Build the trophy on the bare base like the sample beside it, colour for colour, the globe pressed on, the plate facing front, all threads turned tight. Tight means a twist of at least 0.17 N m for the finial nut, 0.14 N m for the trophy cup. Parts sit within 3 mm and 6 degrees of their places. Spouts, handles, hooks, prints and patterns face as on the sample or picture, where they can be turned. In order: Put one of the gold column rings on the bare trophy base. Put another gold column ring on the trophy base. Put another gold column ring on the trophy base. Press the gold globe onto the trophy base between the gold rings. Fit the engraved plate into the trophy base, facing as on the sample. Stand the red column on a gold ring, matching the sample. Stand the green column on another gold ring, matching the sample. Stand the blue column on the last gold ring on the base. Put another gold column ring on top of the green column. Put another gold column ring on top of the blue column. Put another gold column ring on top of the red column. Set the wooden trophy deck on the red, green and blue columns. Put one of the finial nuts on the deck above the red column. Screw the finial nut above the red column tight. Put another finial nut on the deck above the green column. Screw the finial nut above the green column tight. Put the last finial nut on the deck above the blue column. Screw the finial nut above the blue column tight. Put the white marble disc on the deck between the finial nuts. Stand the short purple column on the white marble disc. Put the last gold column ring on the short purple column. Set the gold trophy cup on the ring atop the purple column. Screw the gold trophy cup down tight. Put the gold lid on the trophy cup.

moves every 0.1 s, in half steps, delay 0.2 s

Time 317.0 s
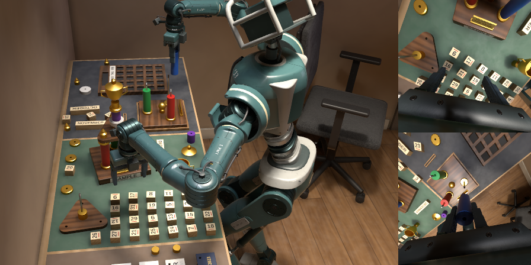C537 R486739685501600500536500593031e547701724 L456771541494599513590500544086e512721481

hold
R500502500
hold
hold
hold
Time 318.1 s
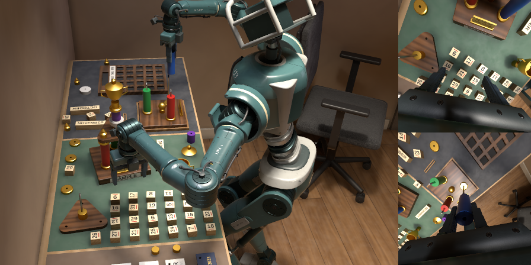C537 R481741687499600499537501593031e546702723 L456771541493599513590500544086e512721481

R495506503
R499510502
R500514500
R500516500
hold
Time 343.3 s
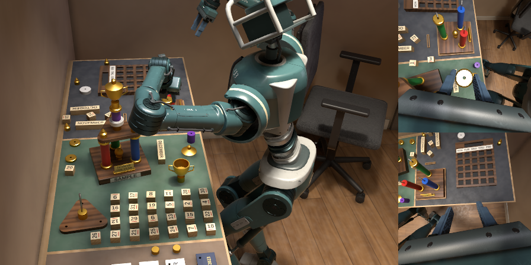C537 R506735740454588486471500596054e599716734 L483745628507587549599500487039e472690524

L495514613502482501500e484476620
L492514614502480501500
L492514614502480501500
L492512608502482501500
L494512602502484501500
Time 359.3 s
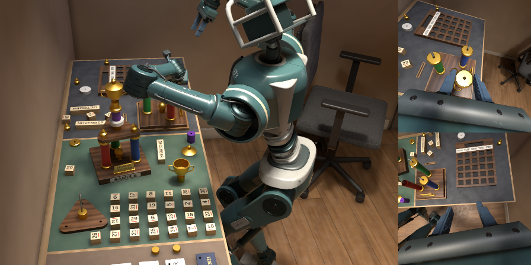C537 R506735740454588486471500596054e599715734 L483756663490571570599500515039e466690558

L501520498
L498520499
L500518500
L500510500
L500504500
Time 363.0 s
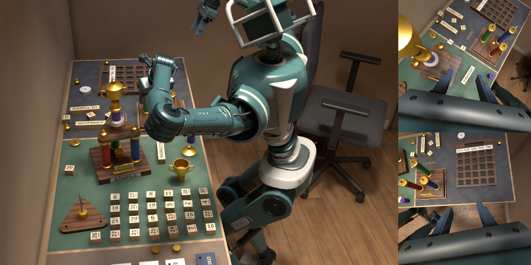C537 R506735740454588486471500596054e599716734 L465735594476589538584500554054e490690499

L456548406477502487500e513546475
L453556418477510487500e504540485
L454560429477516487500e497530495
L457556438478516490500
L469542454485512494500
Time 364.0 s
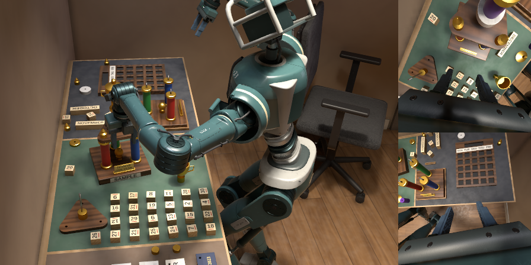C537 R506735740454588486471500596054e599716734 L450753563493599513590500544054e492703492

L500500500 B499501503
B496505513
B492511527
B488516542
B485521553
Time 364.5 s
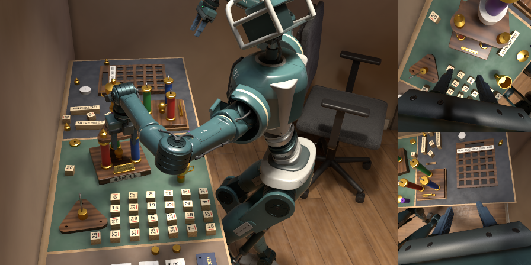C537 R503736737455588485469500595054e594716733 L451753559493599513589501546054e497703487

B482524563
B479527571
B478528575
B477529575
B478528573
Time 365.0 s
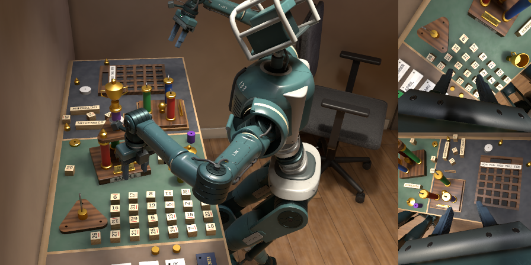C537 R479736703459588475449500586054e567716718 L467754518490599511576501564054e531703456

B480526568
B482523561
B485518550
B489514538
L499500502 B494509524
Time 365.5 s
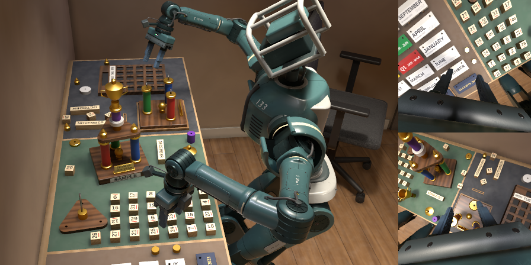C537 R462735659467588466429500570054e545716698 L497754477487599508558500581054e571703434

B498504510
hold
hold
hold
hold
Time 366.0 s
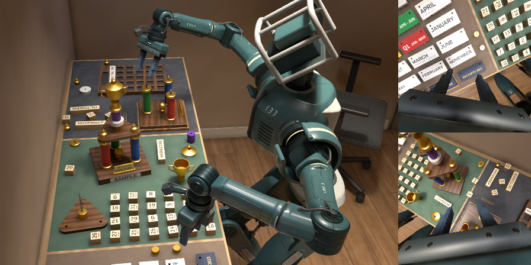C537 R459735649469588464425500566054e541716693 L505753469487599507553501585054e579703432

hold
hold
R504502478
R509502453502500499492
R513504425
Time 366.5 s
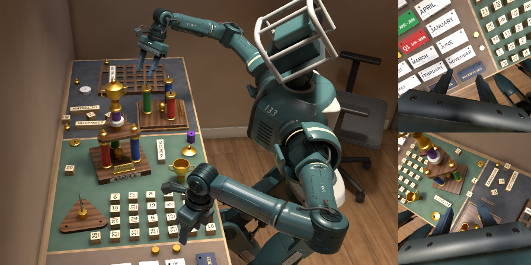C537 R460736646469588464425500566054e541716693 L505754469487599507553501585054e579703432

R514504406503498497500
R518506393503498497500
R519506389503500497500
R517508388503500497500
R515508388502500499500
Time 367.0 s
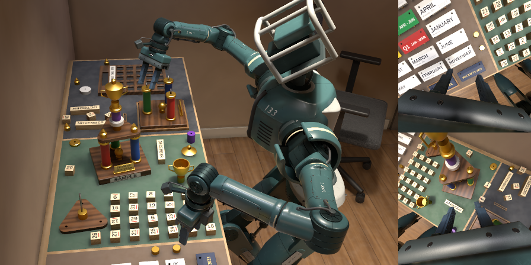C537 R464737623471590467424500566046e530717688 L505754469487599507553501585054e579703432

R509512388499504502500e440498456
R501518388495510505500
R492526390490514507500
R484532389487518511500
R474534395485522516500
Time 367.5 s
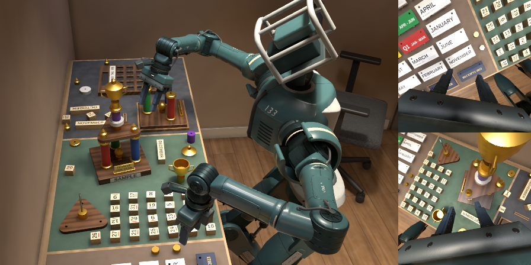C537 R465741593467588467429500570046e514718675 L505754469487599507553501585054e579703432

R467538397484524518500
R461542404484520518500
R454548408487516517500
R448552414490508514500
R444556418492502512500
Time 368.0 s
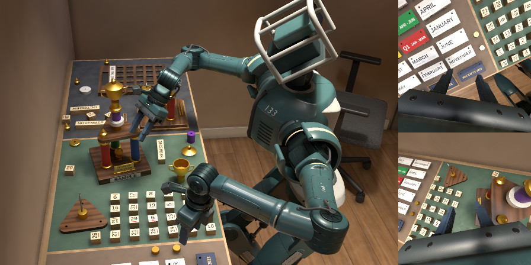C537 R456752566448578464443500582046e502726657 L505754469487599507553501585054e579703432

R438560424495496509500e479528434
R435560429496490505500
R429560434496486505500
R429564434499486504500
R433562437499486504500
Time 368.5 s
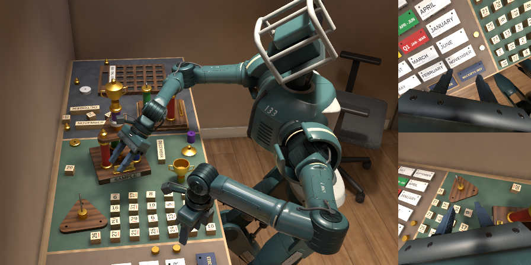C537 R440767545446572457439501579046e496734638 L505754469487599507553501585054e579703432

R437556443499488504500
R438552447499490502500
R443546452
R453536462
R464526473499500502500
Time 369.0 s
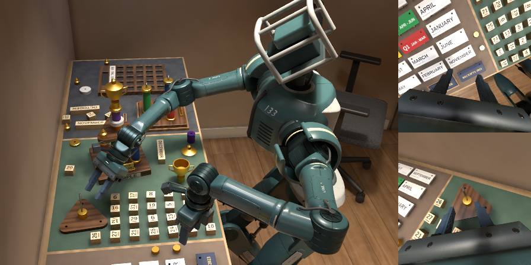C537 R423783528449571452431500573046e496738616 L505754469487599507553501585054e579703432

R475516485
R487508494500500500500
R494504500
hold
hold
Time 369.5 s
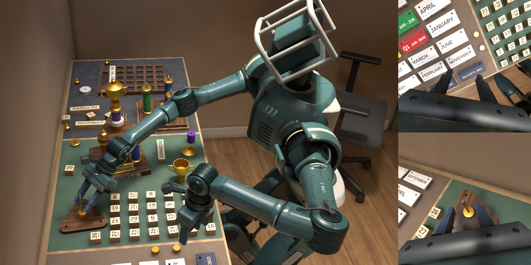C537 R419786524449571451431500572046e497739606 L505754469487599507553501585054e579703432

hold
hold
hold
R499500502
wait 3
R496514501
R493530502
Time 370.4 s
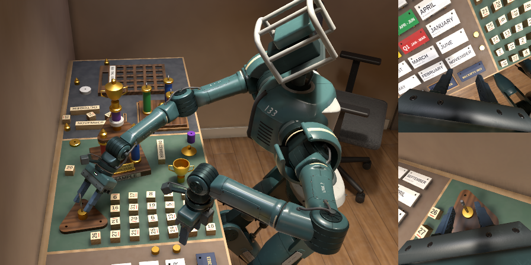C537 R418786525449571451431500573046e497739606 L505754469487599507553501585054e579703432

R496540501
R498540501
R498532499
R500522500
R500510500
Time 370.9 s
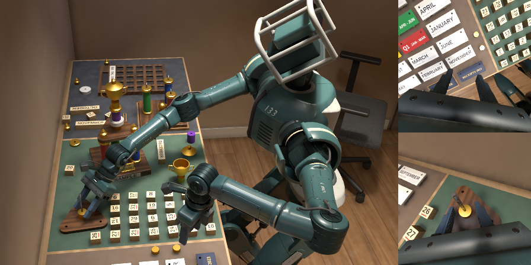C537 R417795525449571451431500573046e500742602 L505754469487599507553501585054e579703432

hold
hold
R500500500500500500460
R500500500500500500460
R500500500500500500460
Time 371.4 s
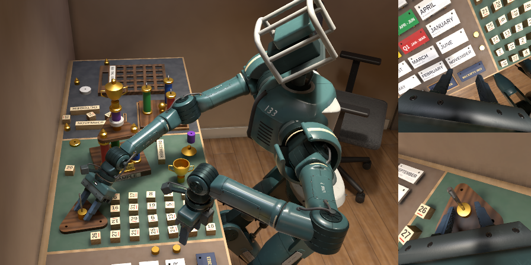C537 R417796525449571451431500573036e500743601 L505754469487599507553501585054e579703432

hold
hold
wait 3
R500482500
R502460501
R507440504
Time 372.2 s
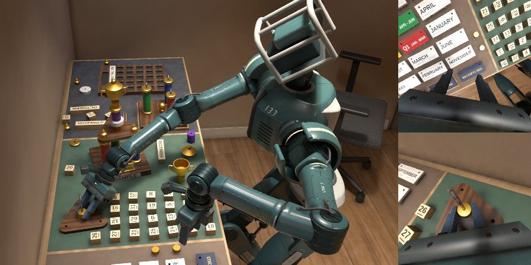C537 R417796525449571451431500573029e500742602 L505754469487599507553501585054e579703432

R520432512
R540428522
R555428532
R566430538
R570430541
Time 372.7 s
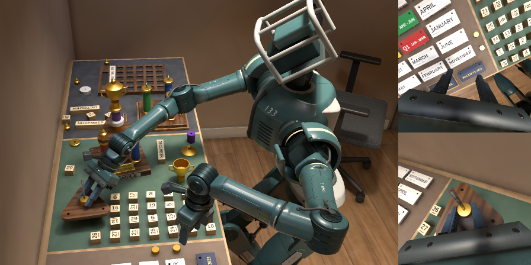C537 R423780528449571452431500573029e495737618 L505754469487599507553501585054e579703432

R569432543
R568432546500498500500
R569436549
R569436549
R567436548500496500500e512468560
